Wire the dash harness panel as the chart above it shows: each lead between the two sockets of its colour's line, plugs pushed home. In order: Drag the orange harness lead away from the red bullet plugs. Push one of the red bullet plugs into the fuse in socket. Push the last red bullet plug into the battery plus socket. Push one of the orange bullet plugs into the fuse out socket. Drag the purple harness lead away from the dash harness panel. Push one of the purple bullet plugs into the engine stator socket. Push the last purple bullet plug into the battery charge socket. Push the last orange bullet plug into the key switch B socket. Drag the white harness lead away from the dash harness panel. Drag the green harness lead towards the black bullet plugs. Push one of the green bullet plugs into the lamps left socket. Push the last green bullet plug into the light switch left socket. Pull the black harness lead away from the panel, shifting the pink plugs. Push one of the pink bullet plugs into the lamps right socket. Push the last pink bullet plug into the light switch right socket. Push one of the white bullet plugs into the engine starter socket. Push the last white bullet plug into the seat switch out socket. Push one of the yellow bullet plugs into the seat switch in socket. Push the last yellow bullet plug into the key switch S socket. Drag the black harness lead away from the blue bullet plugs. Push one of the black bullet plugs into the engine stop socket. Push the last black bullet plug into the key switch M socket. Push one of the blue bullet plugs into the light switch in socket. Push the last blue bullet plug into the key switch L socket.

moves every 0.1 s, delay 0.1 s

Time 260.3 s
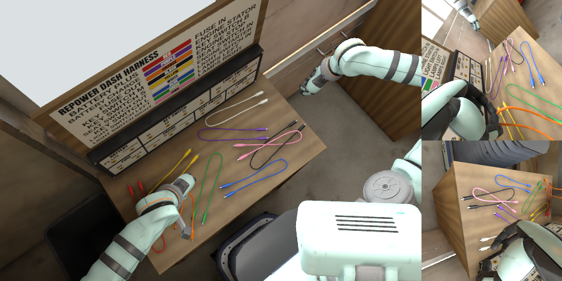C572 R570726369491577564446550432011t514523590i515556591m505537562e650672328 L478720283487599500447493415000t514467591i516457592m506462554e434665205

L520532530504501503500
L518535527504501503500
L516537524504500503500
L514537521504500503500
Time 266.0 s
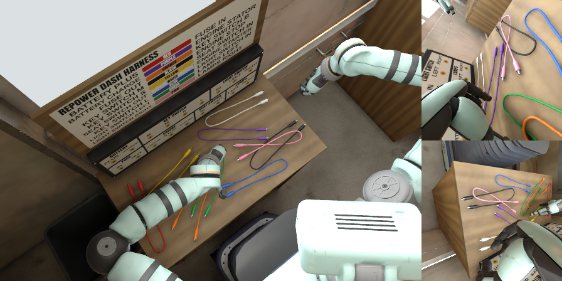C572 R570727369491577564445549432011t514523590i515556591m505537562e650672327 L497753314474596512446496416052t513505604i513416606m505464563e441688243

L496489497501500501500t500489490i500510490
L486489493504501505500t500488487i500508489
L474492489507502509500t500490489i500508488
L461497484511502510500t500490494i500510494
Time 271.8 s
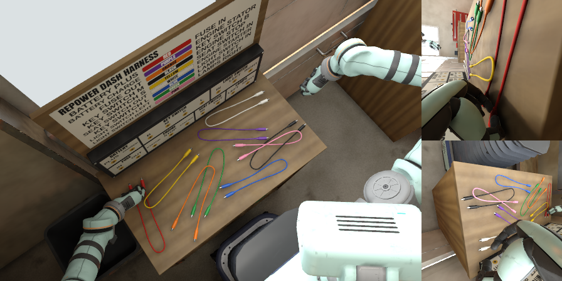C572 R570726369491577564445550432011t514523590i515556591m505537562e650672328 L432768291476580555410502457001t514471590i515452591m506464556e430681208

hold
Lm500500498
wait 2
L499496499t502490495i502510494m500499499
L499491499t502485492i503515491
L500481499t502486493i503514492m500499499
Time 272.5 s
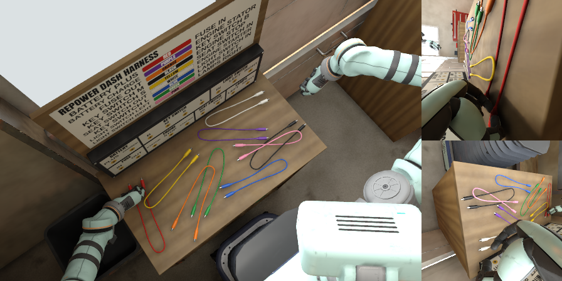C572 R570727369491577564446550432011t514523590i515556591m505537562e650672328 L432768291476580555410502457001t515471590i515452591m506463554e431680208

L502473499500499499500t501490495i502510495m500499499
L506470499498495499500t500492496i501507496
L508474499496490499500
L507491504495488498500t501491495i502509495
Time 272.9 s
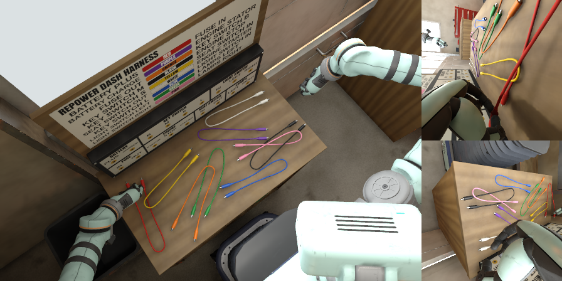C572 R570726369491577564446550432011t514523590i515556591m505537562e650672327 L433758291474581553411502454002t515472590i516452592m506462553e432672205

L503509509495489498500t501489494i502511493
L495513514496493499500t501493497i501508496
L490508516t501492496i499508495
L491503512
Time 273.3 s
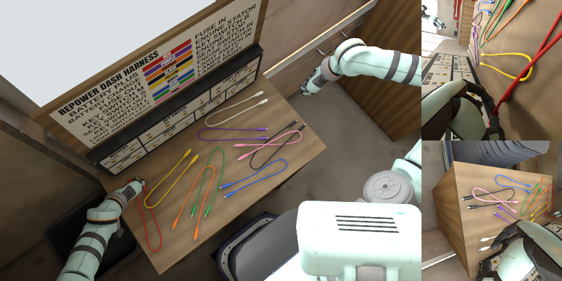C572 R570727369491577564446550432011t514523590i515556591m505537562e650672328 L433759295469585542419500441002t514471590i517453592m506462553e433670211

L495500507t502493497
L498499502501500500500i501507496
hold
hold
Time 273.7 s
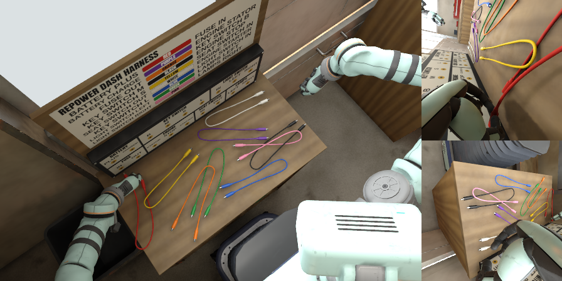C572 R570726369491577564446550432011t514523590i515556591m505537562e650672327 L430760298469585543419501441002t514472590i516453592m506462553e433672214

L500498500
hold
L500497503502498502500
L499495506504496503500
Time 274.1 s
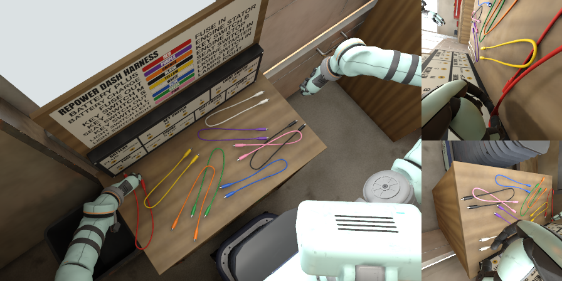C572 R570726369491577564446550432011t514523590i515556591m505537562e650672327 L430760299469585543420501441002t514472590i516453592m506462553e433672214

L497496506
L496498504
L497498504
L498498503
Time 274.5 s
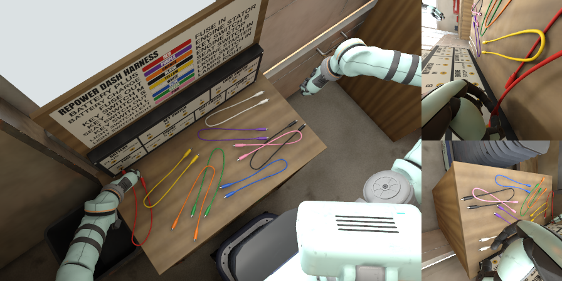C572 R570726369491577564446550432011t514523590i515556591m505537562e650672327 L429759302465583545421501438002t514472590i516453592m506462553e432674214

L498498502
L498499502t502491496i501508495
Lt501490495i501510494
Lt501488494i501511493
